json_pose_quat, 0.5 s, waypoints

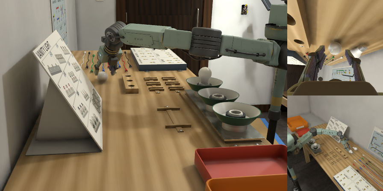R 840 -354 910, 12 -65 -75, 97 22 -4, 60. Base. Camera 1029 1040 1253, -24 -92 -31, -97 25 1
{"arm": {"position": [0.840, -0.354, 0.910], "rotation": [0.264, 0.579, 0.735, -0.233], "gripper": 0.060}, "base": [0.000, 0.000, 0.000]}

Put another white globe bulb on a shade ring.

{"arm": {"position": [0.844, -0.381, 0.880], "rotation": [0.251, 0.550, 0.760, -0.240]}}
